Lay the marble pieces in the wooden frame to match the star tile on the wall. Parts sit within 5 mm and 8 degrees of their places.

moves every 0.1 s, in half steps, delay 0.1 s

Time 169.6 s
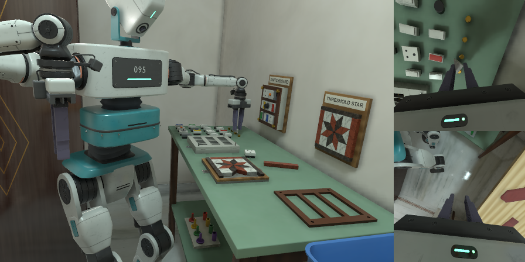C514 R426557396500600500557500418033e353505388 L563590626501600500586499551026e488523620

L494454460500490500500
L492470432500484500500
L488488406498478501500
L485498388498472501500e506508498
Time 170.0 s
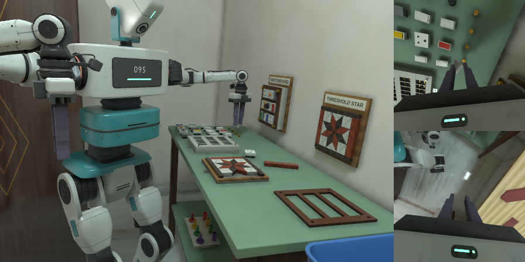C514 R426557396500600500557500418033e353505388 L562581614501600501581499559026e487522620

L485500377498470501500e517510496
L485496374498470501500e525504494
L484494372498470501500e542496490
L484496372497470502500e548496488
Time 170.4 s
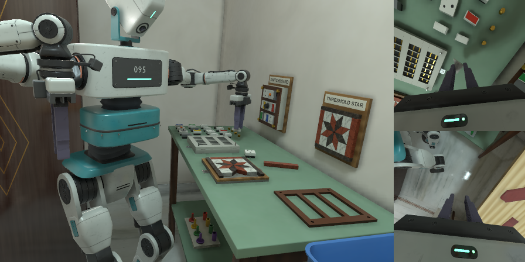C514 R426557396500600500557500418033e353505388 L558581587501600502565498576026e490523620

L484498372497470502500e561494482
L485500371497468500500e572486474
L485502371497468500500e579480469
L484500372497470500500e587478456
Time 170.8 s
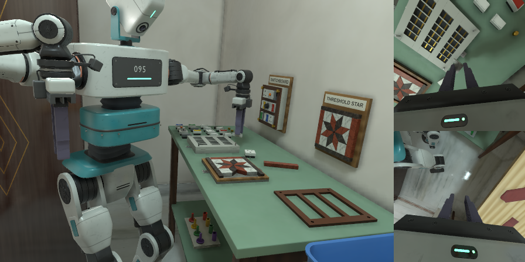C514 R426557396500600500557500418033e353505388 L555580559501600501546499589026e503521616

L484500372498470501500
L487498373498468501500
L484500372498468501500
L484500372497470500500
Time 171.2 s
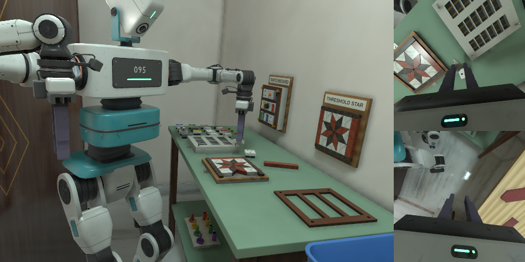C514 R426557396500600500557500418033e353505388 L551580531500600502523498597026e524515603

L485500371497470500500
L485504371497468500500e570470387
L487508373497468500500
L487516377497470500500
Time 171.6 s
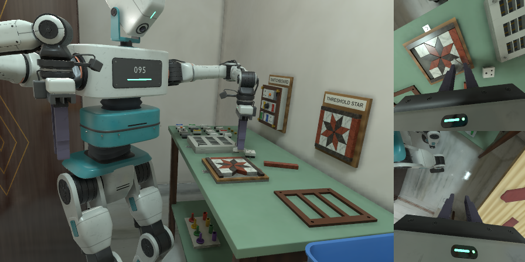C514 R426557396500600500557500418033e353505388 L548581503500600502500498600026e542508580

L486524385498472501500
L490526405497478500500
L493526427497484500500
L497520453497488500500
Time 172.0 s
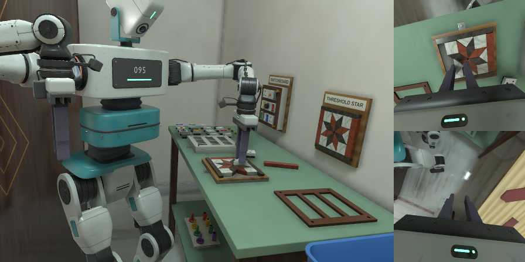C514 R426557396500600500557500418033e354505388 L545586480500600502481498598026e550507555

L500510476497494500500
L500504490
hold
hold
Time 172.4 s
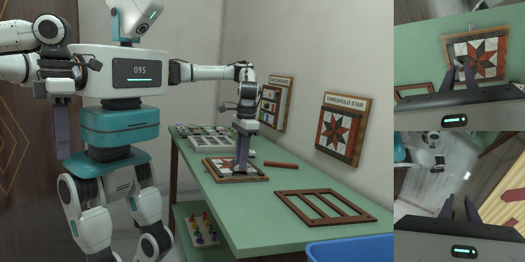C514 R426557396500600500557500418033e353505388 L544588476500600500477500597026e551508549

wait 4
L502510499508498501500
L500522497517498503500
L498524501521500505500
L497518507518500505500e499500460
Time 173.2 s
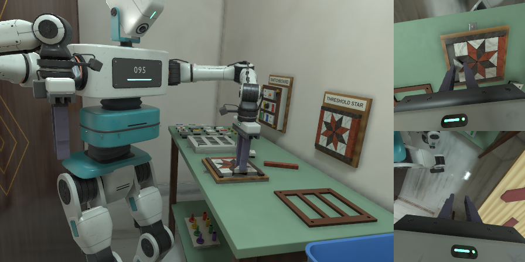C514 R426557396500600500557500418033e353505388 L544591475498600507477493597026e551509544

L499510506511500502500
L501504502506500501510
L500502503503500500507
hold
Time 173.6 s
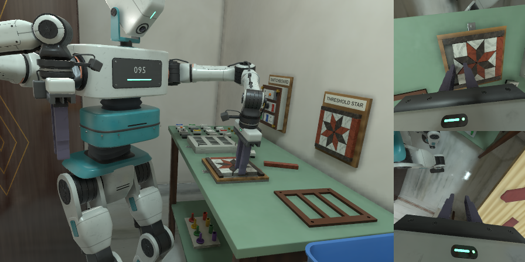C514 R426557396500600500557500418033e353505388 L544593476496599517477483596026e551509538

L500500500
L500500500
L499500506
L497500510
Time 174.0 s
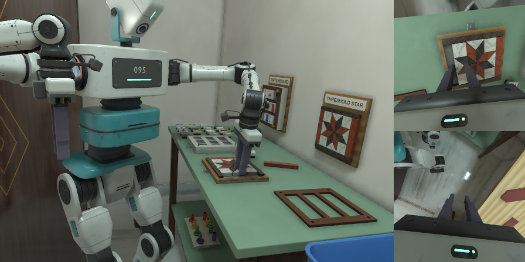C514 R426557396500600500557500418033e353505388 L544593477496598517477483596033e551509538

hold
hold
hold
L502490499
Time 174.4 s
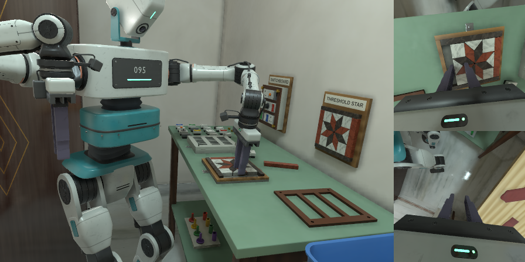C514 R426557396500600500557500418033e353505388 L544594478496599517477483596033e551509539

L503478500
L515466507498504501500
L530460518497508500500
L552470532494510499500
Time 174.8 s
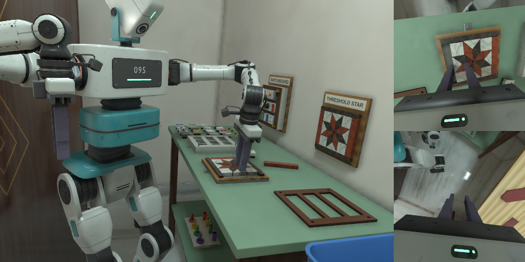C514 R426557396500600500557500418033e353505388 L545589478496599516478483596033e551507541

L567486543493514500500
L580496551492518499500e496500564
L588498556492520499500e494502561
L591500556492520499500e492506555
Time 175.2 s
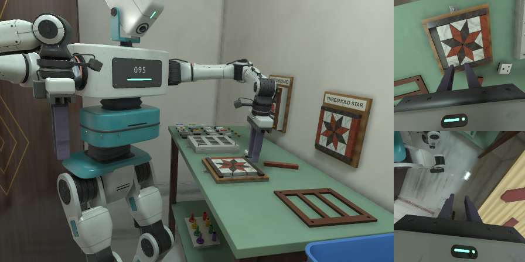C514 R426557396500600500557500418033e353505388 L559585487498599511489489599033e550507553

L589502557492520499500e489506551
L588508556492520499500e492508537
L582516550492518499500e493512529
L566524542494514499500e495510518
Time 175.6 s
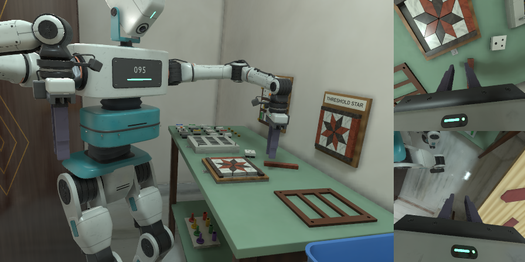C514 R426557396500600500557500418033e353505388 L579585500499600504504496600033e548508565

L549526532496512498500
L531520520497508500500
L517510510
L507504503
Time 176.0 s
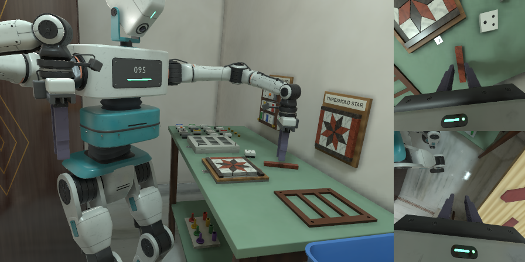C514 R426557396500600500557500418033e353505388 L591590507499600500513500599033e548510567

hold
L500500500
hold
hold
L500514500500502500500
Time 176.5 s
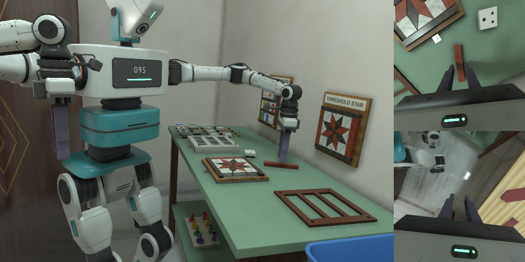C514 R426557396500600500557500418033e353505388 L591591508500600500513500599033e548511567

L500528500
L500526500
L500514500500500500467
L498506501
